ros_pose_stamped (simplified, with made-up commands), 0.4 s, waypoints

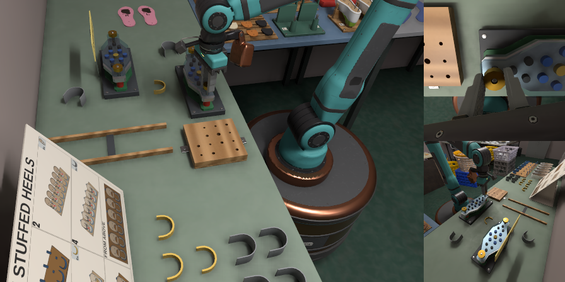R 392 -219 866, 1 0 -100, -31 -95 0, 27. Camera 1024 349 1512, -53 -44 -72, -70 72 7
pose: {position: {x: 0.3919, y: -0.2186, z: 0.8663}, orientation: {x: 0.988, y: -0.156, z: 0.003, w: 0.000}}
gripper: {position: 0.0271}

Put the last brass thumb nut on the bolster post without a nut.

pose: {position: {x: 0.3908, y: -0.2188, z: 0.8654}, orientation: {x: 0.988, y: -0.156, z: -0.002, w: 0.001}}
gripper: {position: 0.0421}
